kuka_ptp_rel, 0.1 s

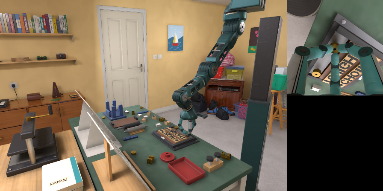R joints -76 40 30 3 -109 5, 178 395 40, 1 0 -100, 33 95 1, 12, tips 0 -14 149, 13 7 150, -12 7 149. Torso joints 840. Base. Camera -231 1276 526, 62 -74 -26, -77 -64 -3

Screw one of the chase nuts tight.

PTP_REL {A1 1.64, A2 -2.25, A3 4.43, A4 6.44, A5 0.44, A6 10.32}
GRIP(0.0)
